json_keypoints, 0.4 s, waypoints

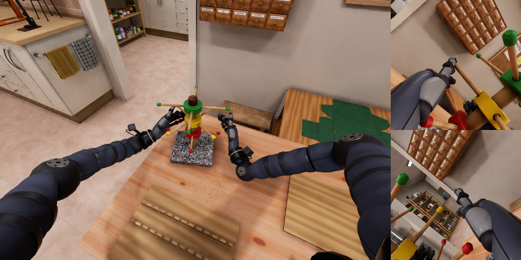R 608 -174 139, 67 73 8, 72 -68 15, 0, tips 56 103 76, 21 105 125, 4 107 125, -13 107 122, -32 102 104. L 634 -51 146, -26 -96 8, -96 25 -15, 0, tips 56 -104 75, 21 -106 124, 4 -106 126, -12 -107 122, -32 -102 104. Base. Head -10 47. Camera 129 -13 643, 67 -12 -73, -17 -99 0
{"right": {"points": [527.3, -262.1, 128.7, 601.0, -167.3, 137.2, 615.4, -180.8, 140.3], "thumb": [55.5, 103.0, 75.8], "index": [20.7, 104.6, 124.6], "middle": [3.8, 106.9, 125.4], "ring": [-12.7, 107.1, 121.7], "little": [-32.0, 102.2, 103.6]}, "left": {"points": [665.7, 64.0, 136.1, 624.8, -48.9, 144.6, 643.9, -53.9, 147.7], "thumb": [55.9, -103.5, 74.6], "index": [21.3, -106.1, 124.1], "middle": [4.0, -106.4, 125.6], "ring": [-12.3, -106.7, 121.6], "little": [-31.6, -102.2, 103.6]}, "base": [0.0, 0.0, 0.000], "head": [-0.169, 0.819]}

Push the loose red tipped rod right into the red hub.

{"right": {"points": [525.2, -264.4, 129.4, 599.7, -170.2, 138.0, 614.0, -183.8, 141.0], "thumb": [55.3, 103.6, 75.2], "index": [20.6, 106.0, 123.7], "middle": [3.7, 106.7, 125.4], "ring": [-12.9, 107.4, 121.4], "little": [-32.2, 103.6, 102.8]}, "left": {"points": [666.7, 69.4, 136.8, 625.6, -43.5, 145.2, 644.7, -48.4, 148.3], "thumb": [55.8, -103.8, 74.8], "index": [21.7, -106.4, 123.6], "middle": [4.0, -106.3, 125.6], "ring": [-12.3, -106.6, 121.7], "little": [-31.9, -103.7, 103.3]}, "head": [-0.158, 0.822]}
